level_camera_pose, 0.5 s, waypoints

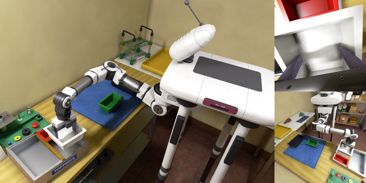R -274 904 828, 0 100 -1, 65 0 76, 96. Base. Camera 1039, 7 58 81, 99 -11 0
R432726457500600499565500576096 B500500500

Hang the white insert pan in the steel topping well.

R431732456500600499565501576101
